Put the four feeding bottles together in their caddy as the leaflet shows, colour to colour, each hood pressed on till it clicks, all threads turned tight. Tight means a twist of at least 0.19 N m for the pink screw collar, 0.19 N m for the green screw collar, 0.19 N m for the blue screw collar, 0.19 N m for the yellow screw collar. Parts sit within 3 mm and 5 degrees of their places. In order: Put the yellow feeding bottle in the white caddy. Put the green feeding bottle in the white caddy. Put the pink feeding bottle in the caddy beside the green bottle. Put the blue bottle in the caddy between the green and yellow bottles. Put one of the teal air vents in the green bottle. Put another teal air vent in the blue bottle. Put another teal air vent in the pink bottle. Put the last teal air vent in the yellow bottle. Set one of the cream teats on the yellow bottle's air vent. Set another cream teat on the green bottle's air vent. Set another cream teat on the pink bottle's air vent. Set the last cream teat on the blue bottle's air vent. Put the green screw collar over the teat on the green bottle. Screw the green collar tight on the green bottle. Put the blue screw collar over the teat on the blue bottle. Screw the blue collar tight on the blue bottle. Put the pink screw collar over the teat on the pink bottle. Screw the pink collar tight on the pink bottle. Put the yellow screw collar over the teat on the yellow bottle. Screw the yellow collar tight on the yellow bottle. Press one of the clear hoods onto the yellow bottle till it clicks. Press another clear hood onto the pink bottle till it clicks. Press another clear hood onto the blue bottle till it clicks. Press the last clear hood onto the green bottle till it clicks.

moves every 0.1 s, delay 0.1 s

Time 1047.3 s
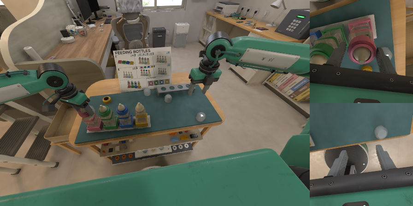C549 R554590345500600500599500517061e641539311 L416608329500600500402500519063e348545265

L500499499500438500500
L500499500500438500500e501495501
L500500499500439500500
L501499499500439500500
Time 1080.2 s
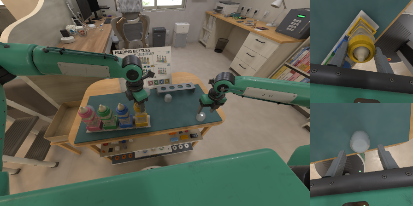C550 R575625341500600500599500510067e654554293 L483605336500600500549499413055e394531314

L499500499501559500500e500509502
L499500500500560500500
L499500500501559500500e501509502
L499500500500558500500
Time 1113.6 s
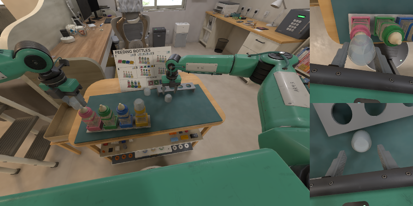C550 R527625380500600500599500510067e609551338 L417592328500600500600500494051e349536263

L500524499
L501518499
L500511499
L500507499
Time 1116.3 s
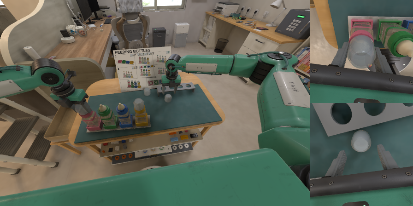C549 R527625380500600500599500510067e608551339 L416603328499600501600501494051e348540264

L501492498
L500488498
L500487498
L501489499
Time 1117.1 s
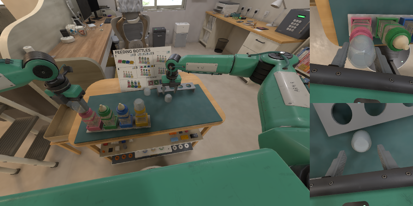C550 R527624380500600500599500510067e609551338 L416598327500600500600500494051e349538263

hold
hold
L500500499
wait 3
L501492499
L501484499
L501480499e503489501
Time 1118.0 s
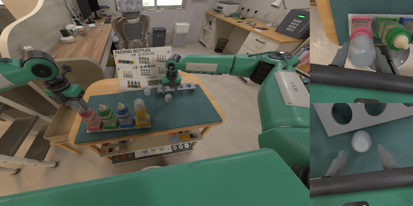C550 R527625380500600500599500510067e609551338 L416596327500600500600500494051e349538263

L500482499e503490501
L500489499
hold
hold
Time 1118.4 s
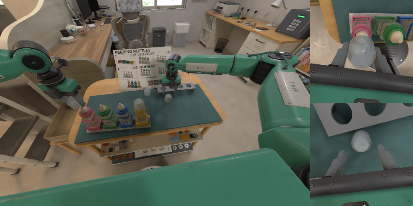C550 R527625380500600500599500510067e609551338 L416590327500600500600500494051e349535262

L501506500495500500500
L501513499491500500500
L501518500493500500500
L500519499497500500500
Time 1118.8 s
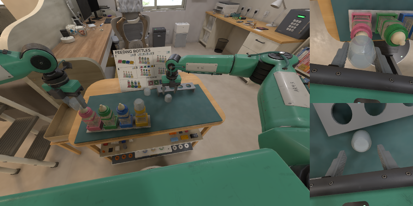C550 R527625380500600500599500510067e609551338 L416594327501600492600499494051e350536265

L500519499
L501517499
L501513499
L501509499
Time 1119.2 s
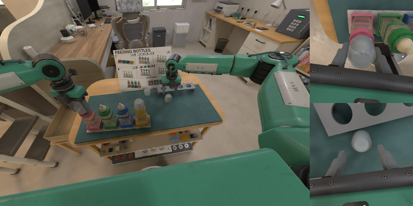C550 R527625380500600500599500510067e609551338 L416602327500600491600499494051e350539267

L500507499
L500510499
L500512499499500499500
L500515499
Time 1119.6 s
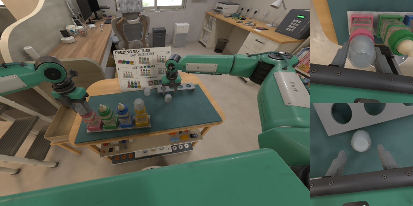C549 R527625380500600500599500510067e608551339 L416603328500600493600500494051e349540267

hold
hold
hold
hold
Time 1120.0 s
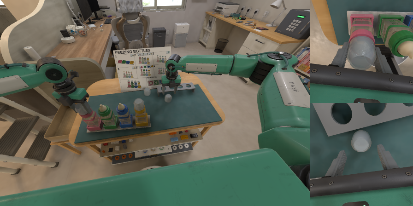C549 R527625380500600500599500510067e608551339 L416604328500600491600499494051e350540268

L501512499
L501514499
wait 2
L501509499
L501503498
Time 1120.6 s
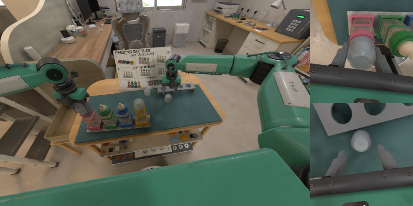C549 R527625381500600500599500510067e608551339 L416604328500600492600500494051e350540268

L501497498e500495498
L501491498e500494498
L501486498
L500485498
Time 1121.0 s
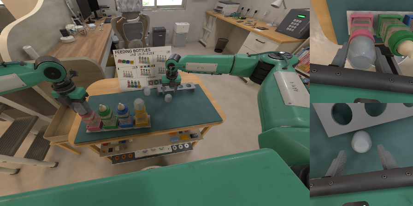C550 R527624380500600500599500510067e609551338 L416603327501600491600498494051e350538266

L500491499
L500496500
hold
hold
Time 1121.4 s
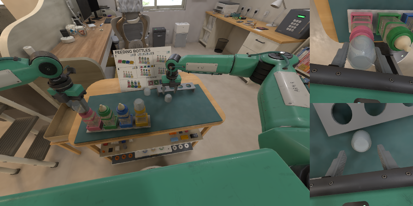C550 R527624380500600500599500510067e609551338 L416599327501600491600498494051e350538266

L501504499
L501510499
L501512499
L501511499
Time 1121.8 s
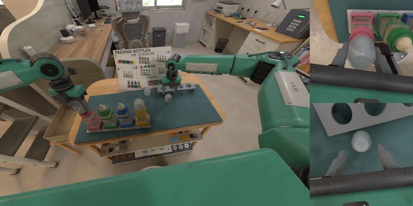C550 R527624380500600500599500510067e609551338 L416601327501600491600499494051e350538266

L500506499
L500502499
hold
hold
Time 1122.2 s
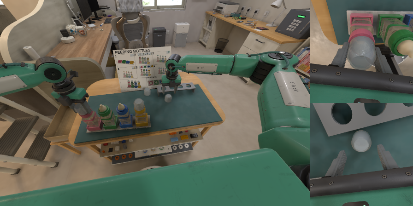C550 R527625380500600500599500510067e609551338 L416604327501600491600499494051e350540267

L500499499500500500500
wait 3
L501499499500500500516
hold
hold
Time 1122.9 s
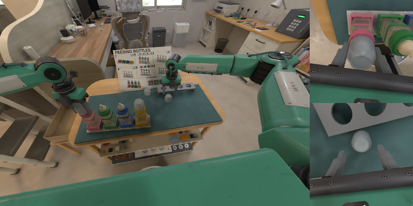C550 R527625380500600500599500510067e609551338 L416604327501600491600499494054e350540266

L500499500
L500497500
L500491500502500500500
L501483500504500500500
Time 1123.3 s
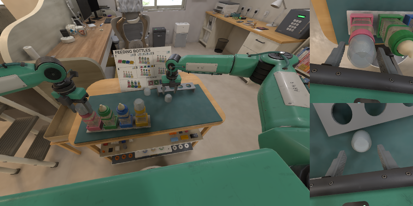C550 R527625380500600500599500510067e609551338 L416604327501600491600499494067e350539266

L501475501505500501500
L500472501505500501500
L500475501504500500500
L501482500503500500500
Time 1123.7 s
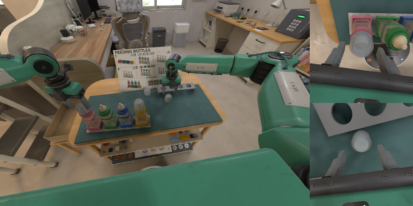C550 R527625380500600500599500510067e609551338 L416595328500600497600500494067e349537264

L501490500
hold
hold
L501499499500500500460
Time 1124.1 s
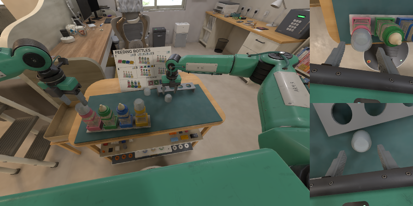C550 R527625380500600500599500510067e609551338 L416590328500600500600500494067e349536263

L501499499500500500460
L500499499500500500460
L500500499500500500468
hold
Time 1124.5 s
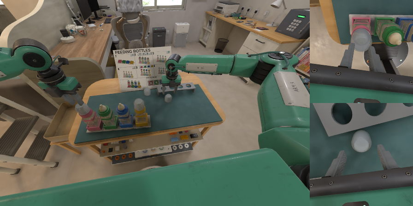C550 R527625380500600500599500510067e609551338 L416590328500600500600500494021e349536263

hold
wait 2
L501502499
L501505499
L501506499
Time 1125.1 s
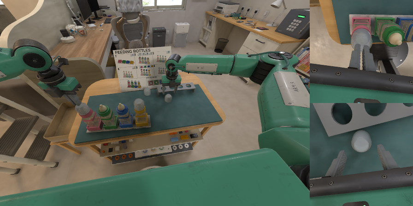C550 R527625380500600500599500510067e609551338 L416590328500600500600500494006e349536263

L500506499
L500506499e501500502
L500506499e501497501
Le501500502
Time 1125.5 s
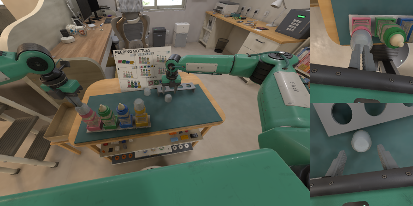C550 R527625380500600500599500510067e609551338 L416593328500600500600500494006e349537263

hold
L500506500
hold
hold
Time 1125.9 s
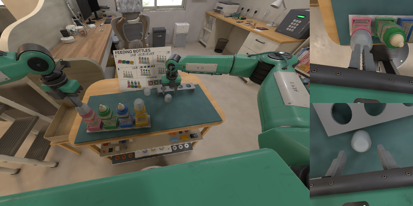C549 R527625380500600500599500510067e608551338 L416593329500600500600500494006e349536264

L500507499
L500509499
L500510499
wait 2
R500509500 L500504499500500500540
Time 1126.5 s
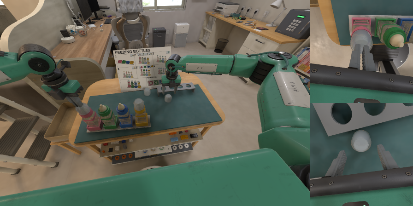C549 R527625380500600500599500510067e608551339 L416593329500600500600500494006e349537264

R499519501 L500500499500500500540
R499527501 L500500499500500500540
R500528500 L500498499500500500531
R501525499 L500487498
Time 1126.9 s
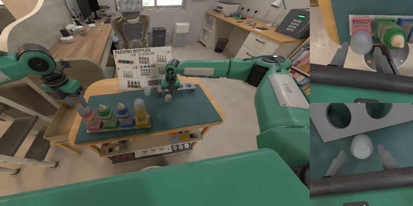C550 R527633380500600500599500510067e608555339 L416593328500600500600500494063e349536263

R501518499 L501476498
R501510499 L500470499
R500503499500500500473 L497471499
L487485497
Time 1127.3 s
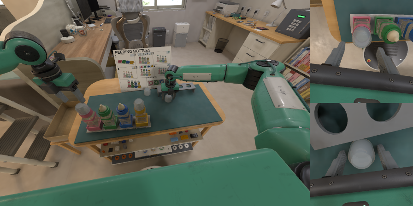C550 R527640380500600500599500510067e607559339 L416584328500600500600500494067e349534263

L475500495500500500494e492507482
L463514493e488515473
R501497499 L458520492e488518470
R501489499 L465519493e491514475
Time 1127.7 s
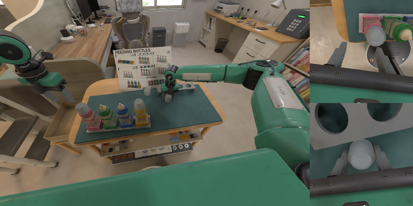C550 R527640380500600500599500510052e607559339 L404585326500600500600500494061e346537255

R499479499 L477513496e495509485
R493469494 L490506498
R485464487
R475460480 L500499499
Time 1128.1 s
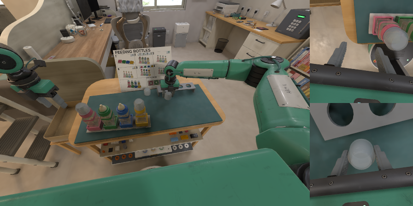C550 R525631379500600500599500510052e607555339 L395590325500600500600500494061e344541247

R468458475e481478507
R464457473e476477508
R463457472e476477507 L501499499
R465459473
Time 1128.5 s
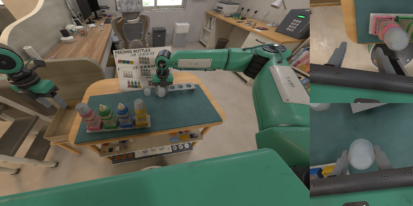C550 R511613369500600500599500510052e601546341 L395590325500600500600500494061e344541247

R465458473
R464458472
R464459472
R462463470
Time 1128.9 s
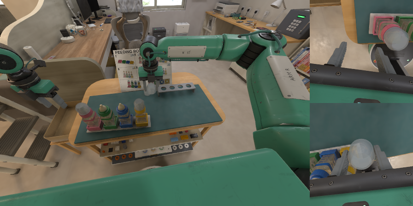C550 R496596357500600500599500510052e590537343 L395590325500600500600500494061e344541247

R459470469e461480502
R455482466e455485502
R454495465e453490501
R455505466e453499501
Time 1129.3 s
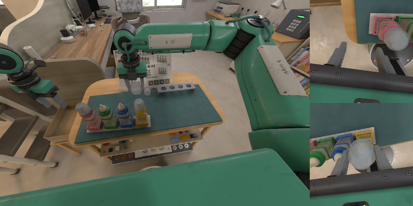C549 R478586344501600500599499510052e574529344 L395590325500600500600500494061e344541247

R460509470e457503500
R470509477
R481506484
R491503492
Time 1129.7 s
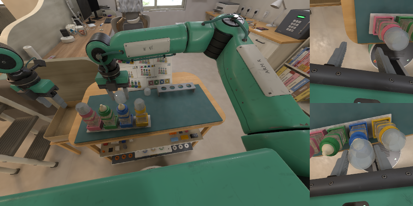C549 R463589333501600500599499510052e556528344 L396590325500600500600500494061e344541247

hold
hold
hold
hold
R502509499
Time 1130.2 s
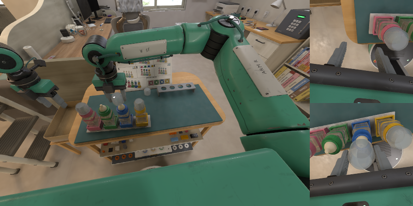C550 R461590332500600500599500510052e553529344 L396590325500600500600500494061e344541247

R502519499
R502525499
R501523499
R501518499
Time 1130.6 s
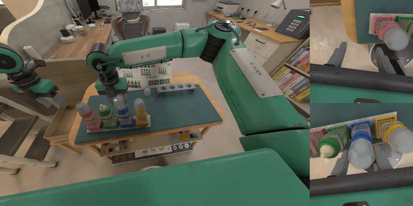C550 R461596332500600500599500510052e553532345 L396590325500600500600500494061e344541247

R501511499
R501507499
R501509499
R501512499
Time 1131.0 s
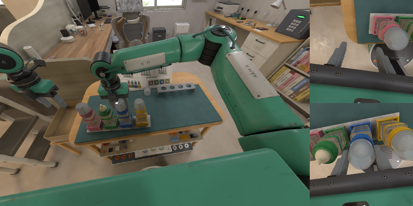C549 R461601332500600501599500510052e553535346 L396590325500600500600500494061e344541248

R501514499499500501500
hold
hold
hold
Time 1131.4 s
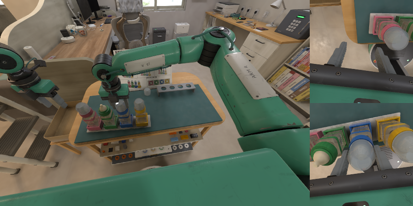C549 R461603332500600500599500510052e553536346 L395590325500600500600500494061e344541248

hold
R501503499500500500515
R501500499
R501497499
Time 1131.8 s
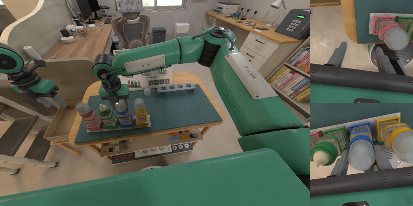C549 R461603332500600500599500510062e553536346 L395590325500600500600500494061e344541248

R501494499 L503497500
R502486499 L511496505
R501476499 L520494514500499500500
R502469499 L532491524500498500500
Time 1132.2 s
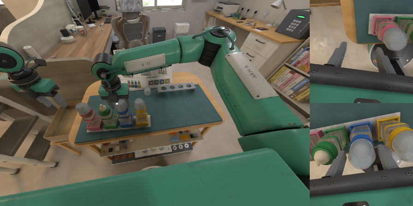C549 R461601332500600500599500510067e553535346 L397589326500600500600500494061e345541249

R506468500e505482496 L542488532500498500500
R520475502 L548487536500498500500
R537484504 L550487537500497500500e531478555
R553493507 L551493538501497500500
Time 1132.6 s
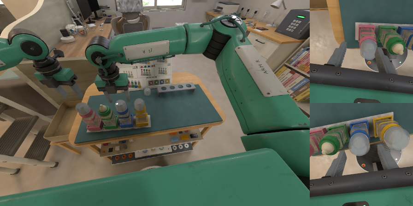C549 R465589332500600500599500510067e557528344 L413586339500600500600500497061e352534268

R561498509500500500497 L551501539501497500503
R564501509 L549512537
R564501509e563505490 L546521536500498500500e538502546
R563501509e563505485 L544527534501497500500e539506543
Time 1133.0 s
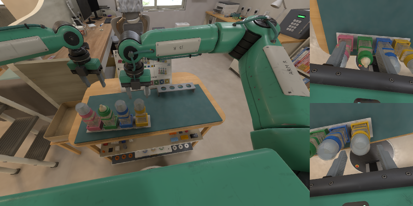C550 R488588336499600500599501510064e581529343 L433586355500600500600500501064e366529290

R564501509e563508481 L544529534501497500500e541511541
R565501509e562511477 L544531534501498500500e542516539
R565501509500500499497e560512472 L544532534501498500500e544517538
R564501509e557513469 L543532534501498500500e546519534
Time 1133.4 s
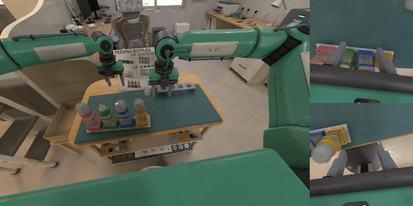C550 R514588340499600500599501510064e608532335 L452598370500600499600500504064e383532307

R563501509e554514465 L542531534501498499503e549520532
R561501509e548513464 L542531534501498499500
R556501507e543513464 L543531534501497500500
R543500505e530510472 L541530533
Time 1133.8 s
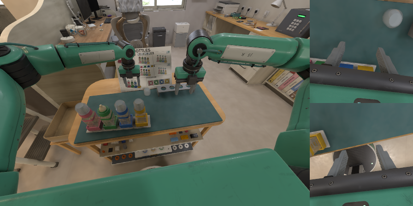C550 R540589344499600500599501511061e631537321 L470611384500600499600500507067e403540320

R528500504 L537528530501498500500
R512499502 L526521523
L516514515501499499500
L507506508
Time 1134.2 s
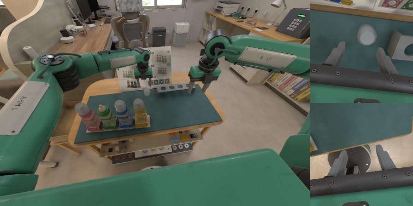C550 R553590346499600500599501511061e639540311 L485623396500600499599501510067e424550327

hold
hold
hold
hold
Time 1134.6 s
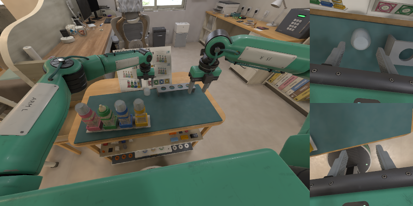C550 R554590346500600500599500511061e640540312 L488625398500600500599500511067e428552328

hold
R498499499 L497498499
hold
hold
hold
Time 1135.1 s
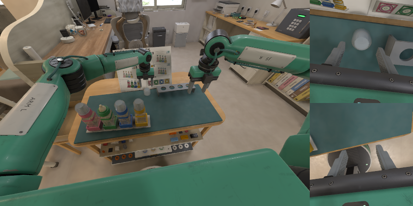C550 R553590347500600500599500511061e640540312 L487625398500600500599500511067e428552328

L500509498
L500519497
L499528498
L499530499
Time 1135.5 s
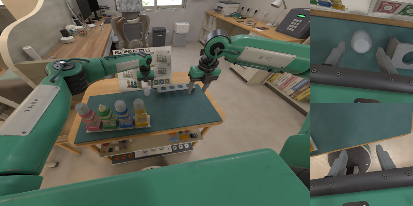C550 R553590347500600500599500511061e639540312 L487630398500600500599500511067e428554328

L499526499e508514501
L500519498e506511500
L500509499e505506500
L499503498500500500473e503505500
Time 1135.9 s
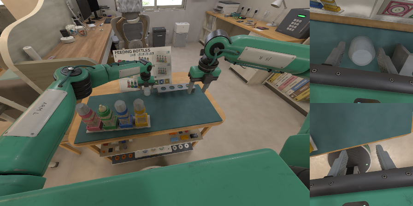C550 R553590347500600500599500511061e639540312 L487640398500600500599500511067e429560328

hold
hold
hold
L500498499
L500490499
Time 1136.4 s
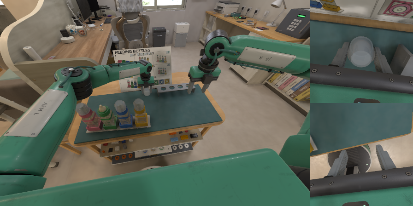C550 R553590347500600500599500511061e639540312 L487641398500600500599500511051e429560328

L499481498
L494476492
L489475485
L482468476e468475494
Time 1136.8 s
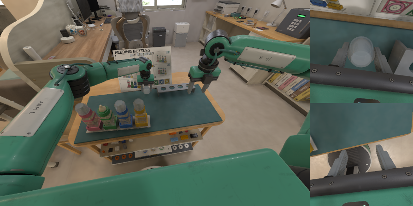C550 R553590346500600500599500511061e639540312 L487635397500600500599500511051e427557328

L477461469
L474456465
L473457463
L472459461e460472480
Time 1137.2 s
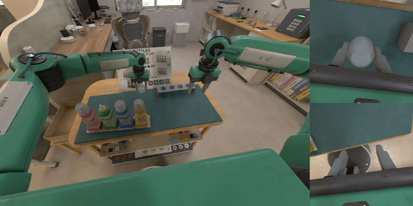C550 R553590346500600500599500511061e640541312 L478620386500600501599500511051e410545323

L470462459
L468467456
L466472454
L465477453499500501500e459485469
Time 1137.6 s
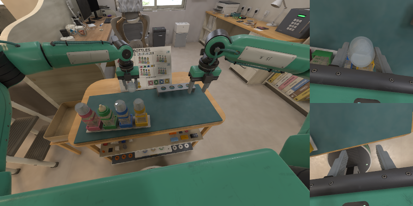C550 R553589347500600500599500510061e640540312 L466604369500600501599499511051e392534313

L465479452e460486466
L465480451e460490463
L464481451e461494460
L466482454
